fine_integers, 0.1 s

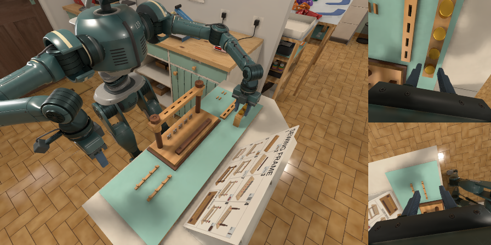R 373 -370 242, 0 0 -100, -100 0 0, 48. L 575 223 103, 0 0 -100, 100 -1 0, 40. Base. Camera 762 -433 712, -43 52 -74, 78 62 -2
37268,-37024,24224,22200,-22227,33,4823,57523,22329,10317,22257,22115,-38,4027,0,0,0

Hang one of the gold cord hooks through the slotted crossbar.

37264,-37044,24213,22195,-22239,32,4823,57539,22351,9991,22259,22108,-19,4027,4,2,0
